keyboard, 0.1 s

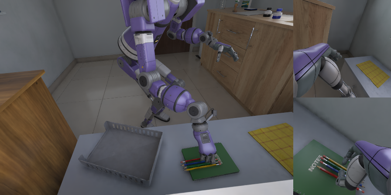R 222 605 357, 4 100 3, 14 3 -99, 7, tips 17 31 106, 18 63 108, 6 43 74, -10 40 66. L 503 384 899, 0 64 -77, -100 6 5, 96, tips 15 12 123, 21 -106 124, 4 -106 125, -13 -107 122. Camera 657, -4 59 81, 100 7 0

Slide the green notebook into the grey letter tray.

R> d2 r1 i1 j1 x1
